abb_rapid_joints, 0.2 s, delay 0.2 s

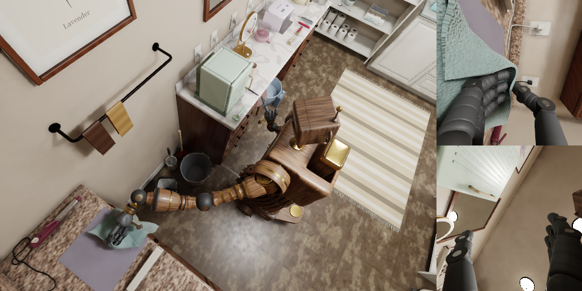R joints -40 16 136 13 58 -47, 314 -254 932, 44 9 90, -75 58 31, 126, tips 0 -75 145, 23 74 147, 0 74 147, -23 74 147. L joints 53 47 47 -44 -71 -114, 536 911 927, -12 98 -17, -2 17 98, 4, tips 0 12 145, 23 -9 146, 0 -10 147, -23 -9 147. Torso joints 495. Camera 197 712 2105, 16 -40 -90, -82 -56 10
T_ROB_R: MoveAbsJ [-39.5,16.3,136.1,12.8,58.4,-46.6], vmax, fine, tool0;
T_ROB_R: g_MoveTo 126.1;
T_ROB_R: Set_thumb [0.0,-75.3,145.1];
T_ROB_R: Set_index [23.0,73.7,146.7];
T_ROB_R: Set_middle [0.0,73.7,146.7];
T_ROB_R: Set_ring [-23.0,73.7,146.7];
T_ROB_L: MoveAbsJ [53.4,46.9,47.5,-44.5,-70.5,-114.0], vmax, fine, tool0;
T_ROB_L: g_MoveTo 4.3;
T_ROB_L: Set_thumb [0.0,11.8,145.3];
T_ROB_L: Set_index [23.0,-9.4,146.3];
T_ROB_L: Set_middle [0.0,-10.2,146.9];
T_ROB_L: Set_ring [-23.0,-9.3,146.6];
Set_torso [495.2];

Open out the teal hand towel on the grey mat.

T_ROB_R: MoveAbsJ [-39.5,16.3,136.1,12.7,58.4,-46.6], vmax, fine, tool0;
T_ROB_R: Set_index [23.0,73.6,146.8];
T_ROB_R: Set_middle [0.0,73.6,146.8];
T_ROB_R: Set_ring [-23.0,73.6,146.8];
T_ROB_L: MoveAbsJ [51.3,50.4,46.4,-38.7,-62.9,-115.1], vmax, fine, tool0;
T_ROB_L: g_MoveTo 2.2;
T_ROB_L: Set_thumb [0.0,11.2,145.1];
T_ROB_L: Set_index [23.0,-8.8,146.3];
T_ROB_L: Set_middle [0.0,-8.2,146.1];
T_ROB_L: Set_ring [-23.0,-8.4,146.2];
